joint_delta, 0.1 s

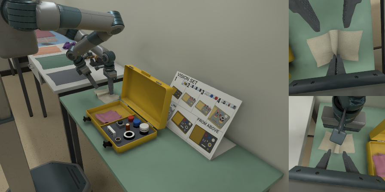R joints 82 -5 -132 113 -135 76 -37, 447 42 95, 42 -5 -91, -11 -99 0, 49. L joints 61 15 -99 82 63 -71 -111, 557 28 14, 0 0 -100, 9 100 0, 3. Torso joints 911. Base. Camera -88 -1262 743, 52 72 -47, 81 -58 1

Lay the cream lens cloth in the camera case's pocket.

R503509502487510475478500 L500493505477528494475503 B500500500
